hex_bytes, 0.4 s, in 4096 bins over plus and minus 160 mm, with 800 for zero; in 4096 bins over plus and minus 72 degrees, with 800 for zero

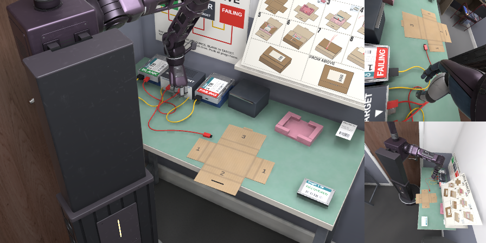R -23 1032 1354, -10 93 36, 26 37 -89, 30, tips 12 18 104, 20 60 105, 5 60 105, -8 34 55, -18 33 50. Base. Camera 1138, -1 66 75, 100 1 0

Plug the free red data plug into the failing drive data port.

97ABB56E37878EAA8BA38800800800800800800800800800800800800800800800800800800
